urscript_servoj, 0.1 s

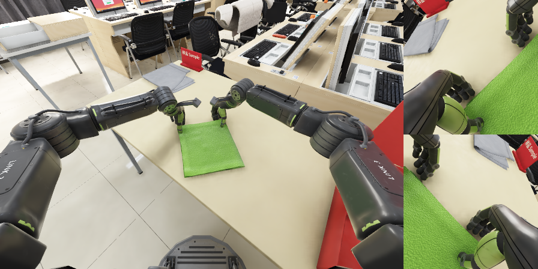R joints 76 22 -83 64 72 -56 18, 627 -79 18, -12 0 -99, 88 45 -11, 43, tips 15 17 124, 21 76 125, 4 75 125, -13 76 122, -27 78 110. L joints 78 27 -89 81 56 -65 61, 593 93 18, -12 -5 -99, -99 3 12, 43, tips 15 -18 125, 21 -76 125, 4 -75 125, -13 -76 121, -28 -78 110. Torso joints 337. Base. Head 0 49. Camera 100 0 523, 66 0 -75, 0 -100 0
servoj([1.3308, 0.3834, -1.4412, 1.1194, 1.2521, -0.9779, 0.3106]) # right
rq_move(140) # right
set_thumb([0.015, 0.017, 0.124]) # right
set_index([0.021, 0.076, 0.125]) # right
set_middle([0.004, 0.075, 0.125]) # right
set_ring([-0.013, 0.076, 0.122]) # right
set_little([-0.027, 0.078, 0.110]) # right
servoj([1.3675, 0.4695, -1.5506, 1.4106, 0.9756, -1.1346, 1.0584]) # left
rq_move(142) # left
set_thumb([0.015, -0.018, 0.125]) # left
set_index([0.021, -0.076, 0.125]) # left
set_middle([0.004, -0.075, 0.125]) # left
set_ring([-0.013, -0.076, 0.121]) # left
set_little([-0.028, -0.078, 0.110]) # left
set_torso([0.337])
set_base([0.000, 0.000, 0.0000])
set_head([0.0007, 0.8488])

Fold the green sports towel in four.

servoj([1.3248, 0.3801, -1.4423, 1.1089, 1.2593, -0.9799, 0.3020]) # right
rq_move(178) # right
set_thumb([0.016, 0.031, 0.122]) # right
set_index([0.021, 0.069, 0.125]) # right
set_middle([0.004, 0.073, 0.125]) # right
set_ring([-0.013, 0.071, 0.122]) # right
set_little([-0.027, 0.072, 0.110]) # right
servoj([1.3621, 0.4669, -1.5520, 1.4029, 0.9841, -1.1326, 1.0528]) # left
rq_move(180) # left
set_thumb([0.016, -0.031, 0.123]) # left
set_index([0.021, -0.069, 0.125]) # left
set_middle([0.004, -0.072, 0.124]) # left
set_ring([-0.013, -0.071, 0.121]) # left
set_little([-0.028, -0.072, 0.110]) # left
set_base([0.000, 0.000, -0.0001])
set_head([0.0007, 0.8472])
